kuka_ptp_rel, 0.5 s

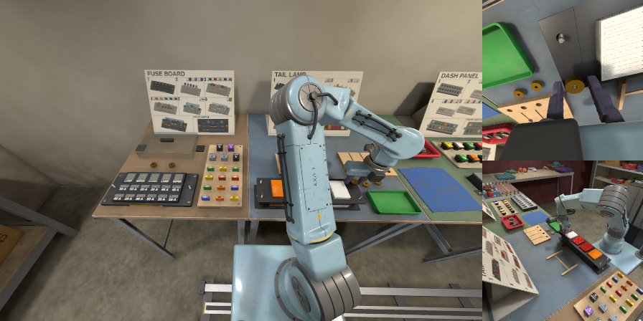R joints -21 47 -87 124 32 78 68, 363 -234 71, 1 1 -100, 8 100 1, 35. Torso joints 430. Base. Camera 18 186 575, 66 1 -76, 2 -100 0

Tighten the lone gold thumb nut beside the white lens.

PTP_REL {A1 3.12, A2 -14.26, A3 16.31, A4 -1.12, A5 -8.69, A6 -15.76, A7 -38.95}
